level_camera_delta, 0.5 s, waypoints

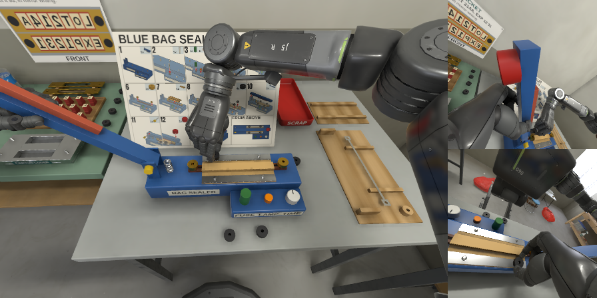R -17 360 288, -1 100 0, -35 0 -93, 8, tips 17 31 124, 15 63 125, 7 44 68, -10 40 61, -21 40 54. L -291 204 246, 98 17 4, 4 0 -100, 16, tips 15 -25 124, 15 -66 126, 6 -45 62, -10 -43 55, -22 -41 51. Base. Head -4 40. Camera 447, 1 77 64, 100 -1 0

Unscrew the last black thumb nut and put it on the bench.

R500502500501360499492t499507498i502488497m500501495r500501496l500500497 L500500500500500500485t502485497i502516496m500500500r500500500l500500500 B500500500
